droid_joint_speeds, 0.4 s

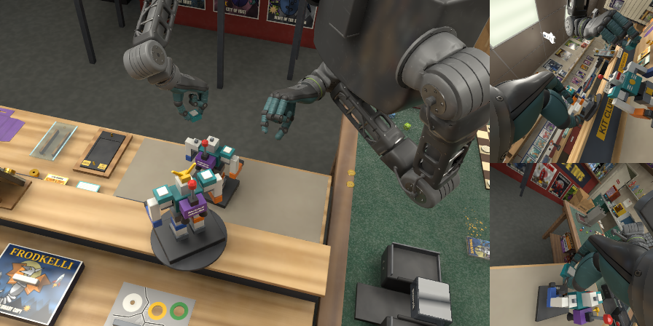R joints 78 49 -94 107 111 -98 -137, 367 -192 210, -4 18 -98, -98 -20 0, 13, tips 15 27 124, 15 66 125, 7 45 62, -11 43 56. L joints -17 5 -81 121 79 95 -139, 237 -9 258, 60 49 -63, -77 12 -63, 19, tips 15 -23 124, 15 -70 125, 6 -44 74, -10 -40 66. Torso joints 497. Base. Camera 659 606 979, -33 -57 -75, -90 44 6

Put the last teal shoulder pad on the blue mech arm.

[0.25, -0.52, -0.10, -0.17, 0.01, -0.30, -0.38, 1.00, 0.000, 0.000, 0.000, 0.000, 0.000, 0.000, 0.000, 0.000, 0.000, 0.000, 0.000, 0.000, 0.00, -0.01, 0.00, 0.00, 0.00, 0.00, -0.01, 0.80, 0.000, 0.000, 0.000, 0.000, 0.000, 0.000, 0.000, 0.000, 0.000, 0.000, 0.000, 0.000, -0.003, 0.000, 0.000, 0.000]
